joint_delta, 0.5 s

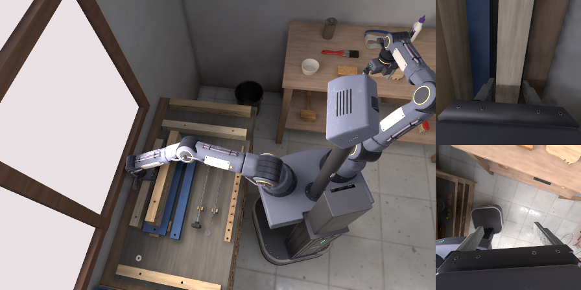R joints 9 -1 -4 98 -20 79 -10, 355 -370 400, 0 0 -100, 0 -100 0, 110. L joints 60 67 -38 33 30 67 79, 269 781 50, 0 0 -100, 38 92 0, 60. Torso joints 595. Base. Camera -368 391 1517, 46 -1 -89, -20 -98 -9

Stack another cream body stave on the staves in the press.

L499496502509501493495455 B500500500
